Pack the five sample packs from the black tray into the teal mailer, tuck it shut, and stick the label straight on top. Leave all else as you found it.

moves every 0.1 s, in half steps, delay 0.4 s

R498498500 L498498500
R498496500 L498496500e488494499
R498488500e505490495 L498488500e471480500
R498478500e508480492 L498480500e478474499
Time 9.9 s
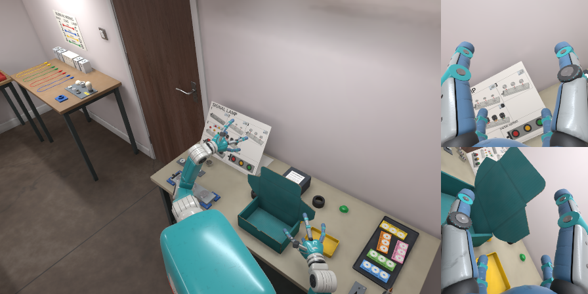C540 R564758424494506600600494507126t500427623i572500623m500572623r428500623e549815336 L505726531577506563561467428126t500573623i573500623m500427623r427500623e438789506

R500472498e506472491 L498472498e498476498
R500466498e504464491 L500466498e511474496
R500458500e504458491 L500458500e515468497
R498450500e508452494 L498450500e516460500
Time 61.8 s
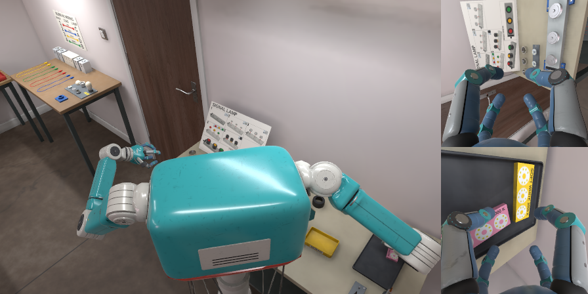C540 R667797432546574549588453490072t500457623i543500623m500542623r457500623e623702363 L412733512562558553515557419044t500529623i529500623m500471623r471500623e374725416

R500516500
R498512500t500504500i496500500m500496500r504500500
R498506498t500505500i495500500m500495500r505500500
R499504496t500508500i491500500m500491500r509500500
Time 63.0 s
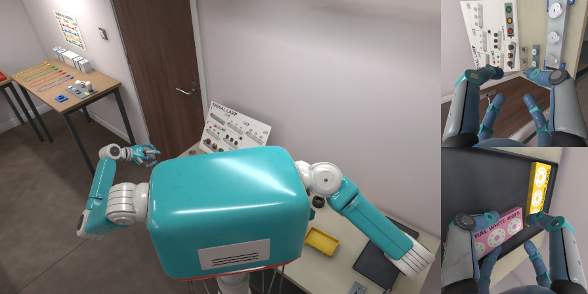C540 R666804431544574551588453493051t500464623i529500623m500529623r463500623e619708364 L412733512562558553515557420044t500529623i529500623m500471623r471500623e374725416

R487446503497498497500
R462422506491498496500e538418488
R437412508485498495500e544402496
R413416511479498493500e541412509
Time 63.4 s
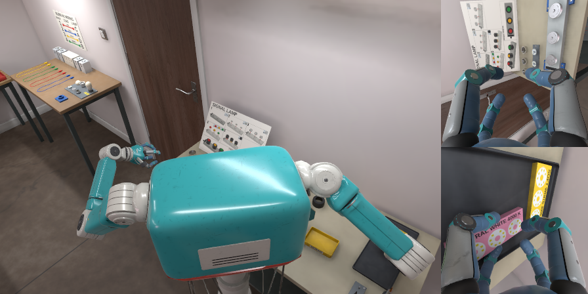C540 R666804430544574551588453493041t500465622i520500619m500520619r464500623e619708364 L412733512562558553515557419044t500529623i529500623m500471623r471500623e374725416

R395428509474496490500e531440517
R385442503474496486500e513482513
R381460492478494481500e492526500
R381484473486492470500e462568477
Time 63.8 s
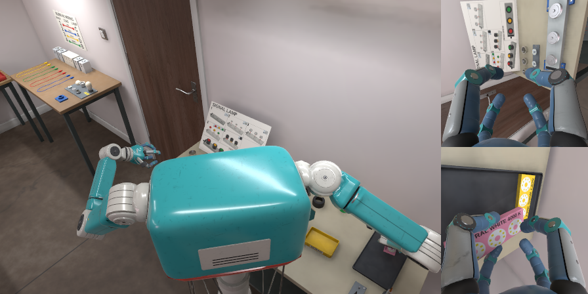C540 R658790431546576546586450497041t500465622i520500618m500519619r464500623e626692361 L412733511562558553515557420044t500529623i529500623m500471623r471500623e374725416

R384508458496492464500e432596458
R388530450506492464500e409600451
R389538455513490468500e399590457
R382528480514494483500e405580475
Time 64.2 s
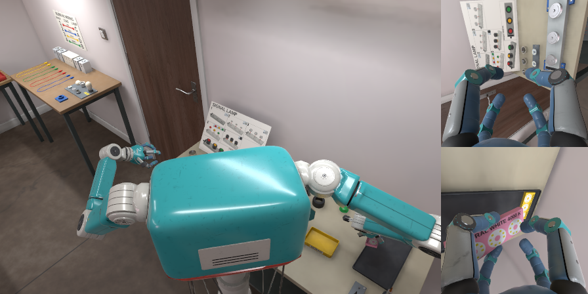C540 R635777431553578534580441509041t500465622i520500618m500519619r464500623e629687363 L412733512562558553515557419044t500529623i529500623m500471623r471500623e374726416

R377510509511500498500e416572491
R380496534508506512500e423566505
R383486547505510522500e427564514
R389478557504510530500e429562523
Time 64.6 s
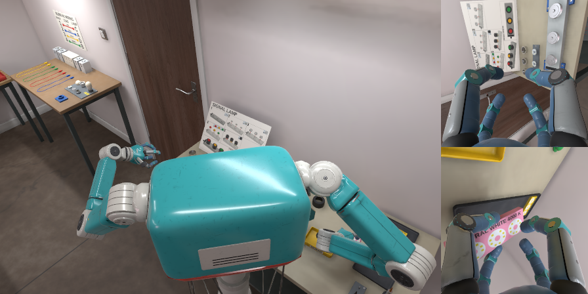C540 R611782421568562539563423512041t500465622i520500618m500519619r464500623e611707354 L412733511562558553515557420044t500529623i529500623m500471623r471500623e374725416

R391476564503512533500e425562532
R397474567503512533500e419560543
R396476571503512533500e412558554
R399482574500512535500e412554564
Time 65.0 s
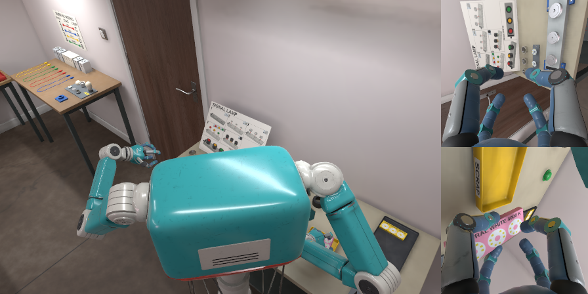C540 R584782427566563541568426504041t500465622i520500618m500519619r464500623e594721354 L412733512562558553515557420044t500529623i529500623m500471623r471500623e374725416

R409492578500512535500e415546569
R437512572502510527500e439534562
R466526558502506517500e467522548
R487520532500504510500e486510528
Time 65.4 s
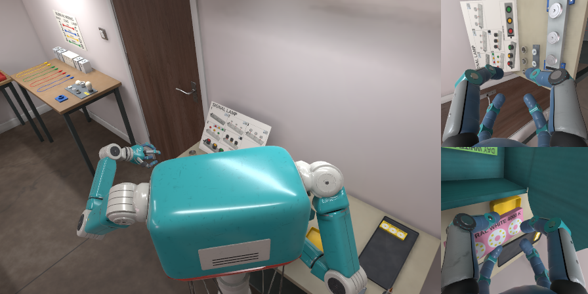C540 R561777441552577537584445496041t500465622i520500618m500519619r464500623e577735362 L412733512562558553515557420044t500529623i529500623m500471623r471500623e374725416

hold
hold
hold
R507536506
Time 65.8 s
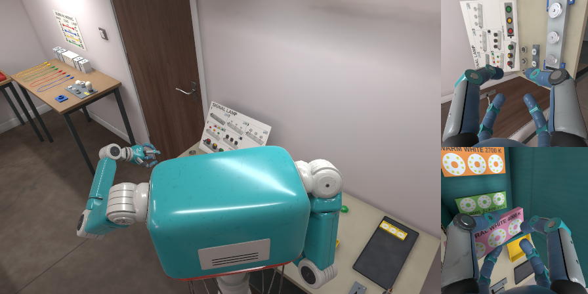C540 R546779456538586534592463490041t500465622i520500618m500519619r464500623e563742375 L412733512562558553515557419044t500529623i529500623m500471623r471500623e374726416

R512572511500500502500
R512578509499500504500
R509566506e516506512
R505548503
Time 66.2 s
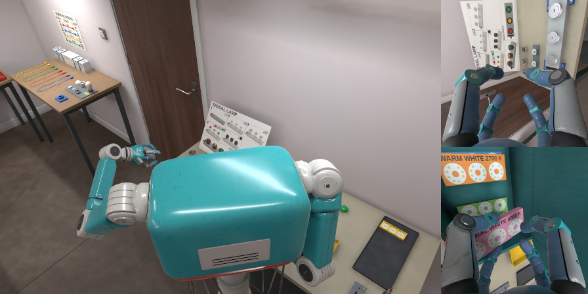C540 R545780457537587533593465489041t500465622i520500618m500519619r464500623e562743377 L412733512562558553515557420044t500529623i529500623m500471623r471500623e374725416

R503534503t500508498r512500497
R500520500t500503499r504500499
R500510498t500499500i501500500m500501500r499500500
Rt500498500i502500500m500502500r498500500
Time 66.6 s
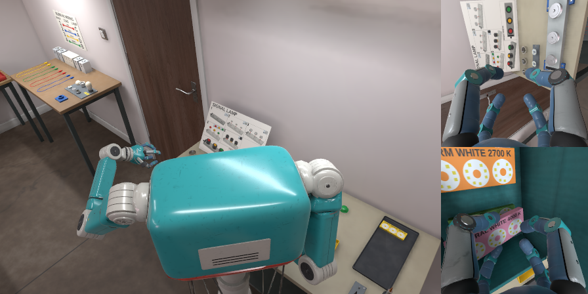C540 R547796459535588533594466490041t500465622i520500618m500519619r464500623e565743378 L412733512562558553515557419044t500529623i529500623m500471623r471500623e374725416

Rt500497500i504500500m500504500r498500500
Rt500497500i504500501m500504501r498500500
Rr498500500
R500496500t500497500i506500501m500506501r497500500
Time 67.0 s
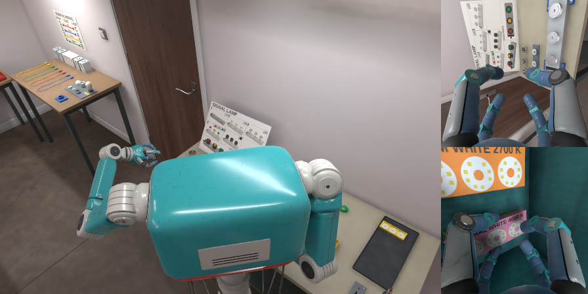C540 R547801459535588533594466490042t500464622i520500618m500519619r463500623e565744379 L412733512562558553515557419044t500529623i529500623m500471623r471500623e374726416

R502480502498500502500t500497500i514500503m500515503r496500500
R502460502t500499500i514500503m500515503r499500500
R495434495500500500500t500499501i513500503m500514503r499500501
R487416485501498496500i508500501e493494486
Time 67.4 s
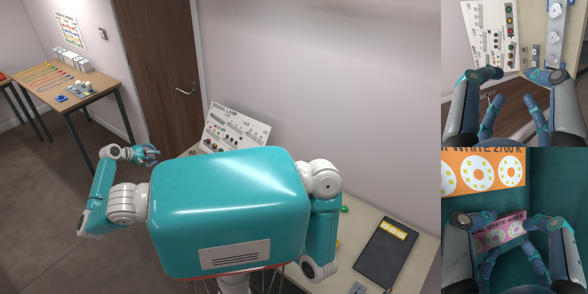C540 R548801459535588533594466490050t500460623i524500619m500523619r460500623e565744379 L412733512562558553515557419044t500529623i529500623m500471623r471500623e374726416

R487408475503496495500t500499500e496492481
R496414464506492491500i503500501m500503500e509486469
R534446442510478482500e561470438
R570480424517464471500i501500500e619442416
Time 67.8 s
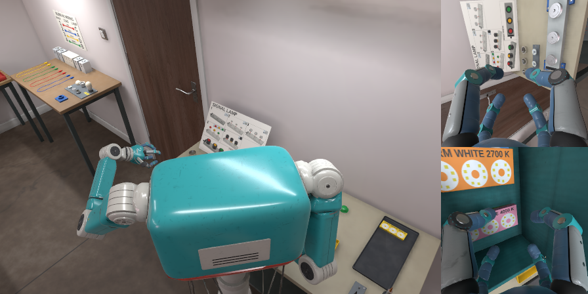C540 R547791459535588532594467490068t500458623i539500623m500539623r457500623e564743378 L412733512562558553515557419044t500529623i529500623m500471623r471500623e374726416

R593506416520456467500e648418416
R600518422518454467500e649402437
R604524429516454467500e638396461
R606522438513454468500e620398484
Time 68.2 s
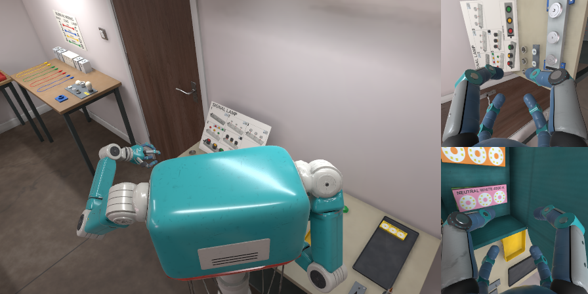C540 R551777449539582542590457499072t500457623i543500623m500543623r457500624e569740370 L411734512563558553515557419044t500529623i529500623m500471623r471500623e374725416

R614516448503454470500e611400507
R622508460491456469500e606402528
R620496484478462470500e598408549
R614484505465466472500e591408568
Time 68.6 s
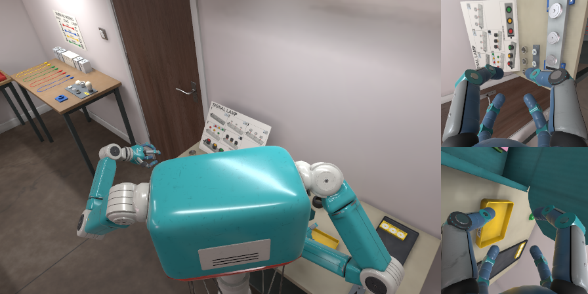C540 R573781434539565566574435520072t500457623i542500623m500543623r457500624e601720357 L412733512562558553515557420044t500529623i529500623m500471623r471500623e374725416

R601474523457474474500e586410591
R589468534452480477500
R578466544447486480500
R570466546445490481500
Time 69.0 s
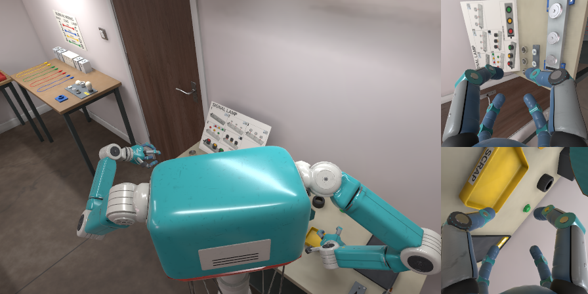C540 R595782427532562572551425542072t500457623i542500623m500543623r457500624e624699362 L412733511562558553515557420044t500529623i529500623m500471623r471500623e374725416

R570472546445492481500
R572480543443492481500
R578488538442492483500
R580496534444492485500
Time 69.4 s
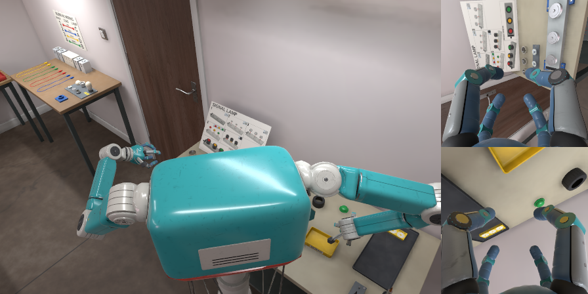C540 R617776435534580549527442577072t500457623i542500623m500543623r457500624e639679385 L412733512562558553515557420044t500529623i529500623m500471623r471500623e374725416

R583506531443492487500
R585516525443490487500
R589528522443490489500
R590536518443490491500
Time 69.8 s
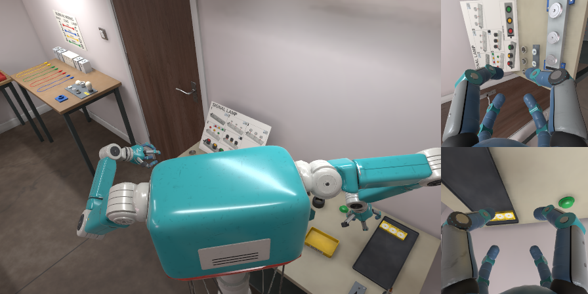C540 R633774444544588516514476596072t500457623i542500623m500543623r457500624e642667407 L412733512562558553515557419044t500529623i529500623m500471623r471500623e374725416

R587542513446490492500
R584546511448488493500
R570542506458490495500
R555534502468492495500
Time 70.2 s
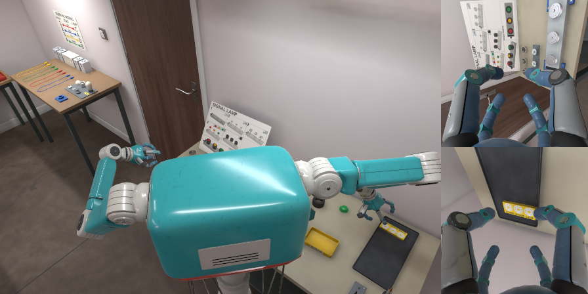C540 R652778449553583483506516599072t500457623i542500623m500543623r457500624e642675414 L412733512562558553515557419044t500529623i529500623m500471623r471500623e374725416

R531518499484496496500
hold
hold
hold
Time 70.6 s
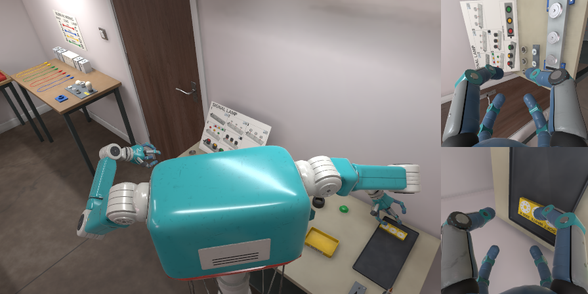C540 R669788452558571460501548588072t500457623i542500623m500543623r457500624e637694423 L412733512562558553515557419044t500529623i529500623m500471623r471500623e374725416

R515522489500498498500
R527546479500496498500
R521550480
R513538489
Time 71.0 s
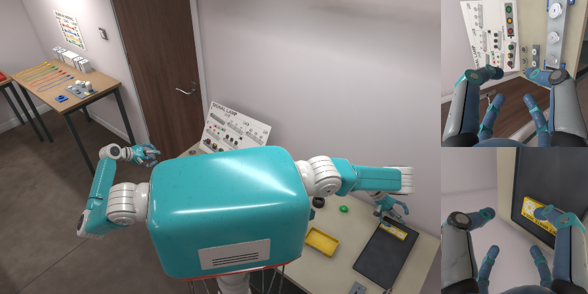C540 R671789452560568458501552585072t500457623i542500623m500543623r457500624e635698425 L412733512562558553515557420044t500529623i529500623m500471623r471500623e374725416

R505530495
R502524498
R500516498
R500510500t500504500i496500500m500496500r505500499
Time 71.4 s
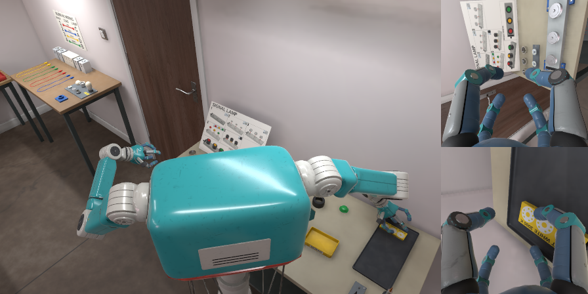C540 R675798449561568459499552585072t500457623i542500623m500543623r457500624e632704425 L412733512562558553515557419044t500529623i529500623m500471623r471500623e374725416

R498504502t500505500i495500500m500495500
R498504502t500508500i491500500m500491500r509500500
R496502501t500512500i488500500m500488500r512500500
R496502501t500511500i501500500m500501500r512500500
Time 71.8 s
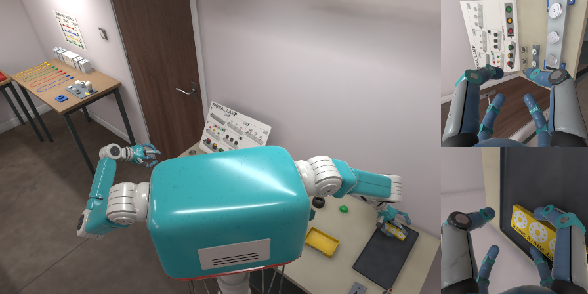C540 R676803448561568459499552585072t500457623i542500623m500543623r457500624e629709426 L412733512562558553515557419044t500529623i529500623m500471623r471500623e374725416

R498502500t500499500i497500499m500496499r502500499
Rt500499499i491500498m500491498r503500498
Rt500503498i484500496m500484496r508500496
Rt500508497i482500495m500482495r511500496
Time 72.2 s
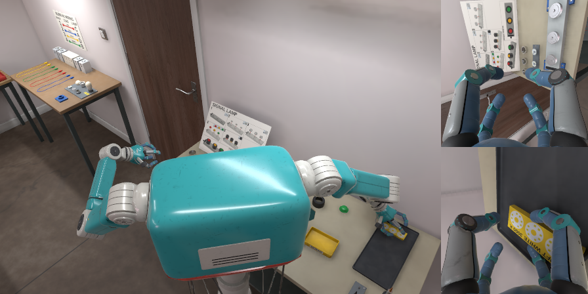C540 R675804449561568459499552585055t500468623i536500624m500537624r468500623e628711427 L412733512562558553515557419044t500529623i529500623m500471623r471500623e374725416

Rt500506498r508500497
Rr504500499
Rr501500500
hold
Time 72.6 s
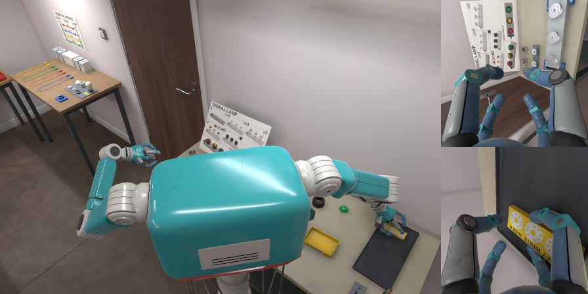C540 R675804449561568459499552585051t500471622i535500623m500536623r475500620e628711427 L412733512562558553515557419044t500529623i529500623m500471623r471500623e374725416

hold
Ri484500496
hold
hold
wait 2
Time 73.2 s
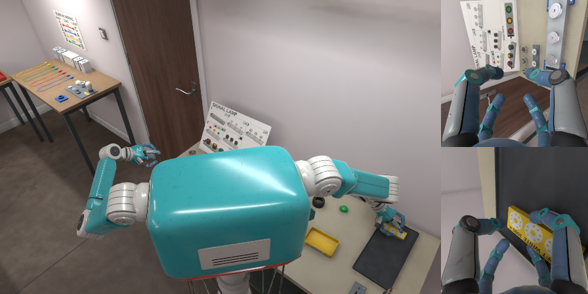C540 R675804449561568459499552586047t500475620i535500623m500536623r481500619e628711427 L412733512562558553515557419044t500529623i529500623m500471623r471500623e374725416

hold
hold
hold
hold
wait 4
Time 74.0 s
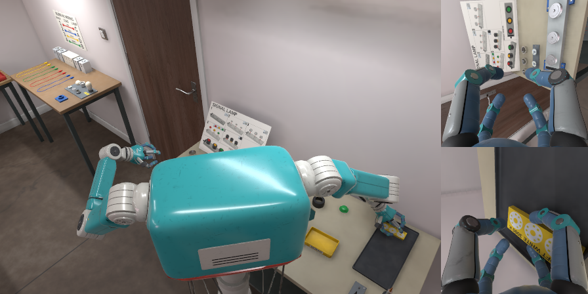C540 R675804449561568459499552586047t500475620i535500623m500536623r481500619e628711427 L412733512562558553515557419044t500529623i529500623m500471623r471500623e374725416

hold
hold
hold
hold
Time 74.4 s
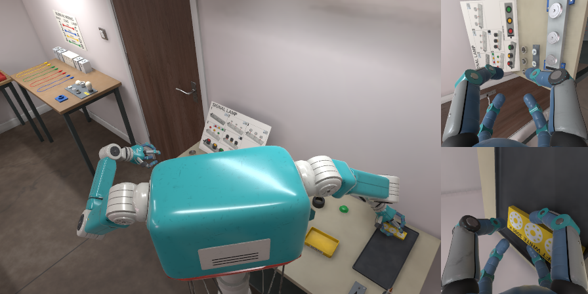C540 R675804449561568459499552586047t500475620i535500623m500536623r481500619e628711427 L412733512562558553515557419044t500529623i529500623m500471623r471500623e374725416

hold
hold
hold
hold
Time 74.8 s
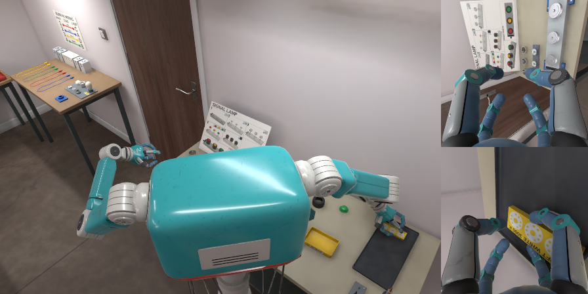C540 R675804449561568459499552586047t500475620i535500623m500536623r481500619e628711427 L412733512562558553515557419044t500529623i529500623m500471623r471500623e374725416

hold
hold
hold
hold
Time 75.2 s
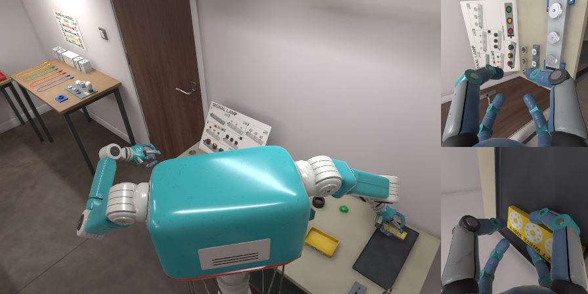C540 R675804449561568459499552586047t500475620i535500623m500536623r481500619e628711427 L412733512562558553515557419044t500529623i529500623m500471623r471500623e374725416

hold
hold
hold
hold
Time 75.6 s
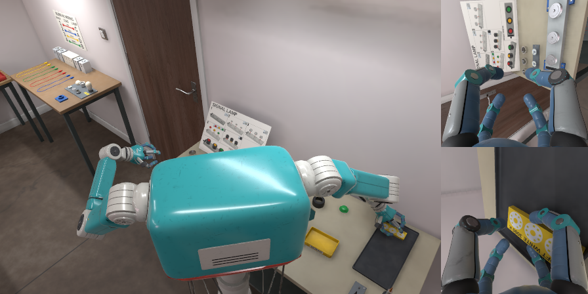C540 R675804449561568459499552586047t500475620i535500623m500536623r481500619e628711427 L412733512562558553515557419044t500529623i529500623m500471623r471500623e374725416

hold
R495472497500498500500
R487442495502494500500
R473424492506486501500
